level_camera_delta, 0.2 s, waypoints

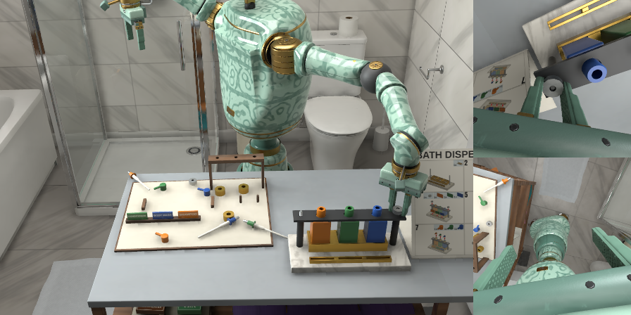R -367 612 1766, 0 100 0, -47 0 88, 110. L 406 889 1147, 0 100 1, -81 -1 59, 25. Base. Camera 1032, -2 53 85, 100 3 0

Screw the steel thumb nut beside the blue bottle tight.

R499501499500500500500 L495499497499557502494 B500500500
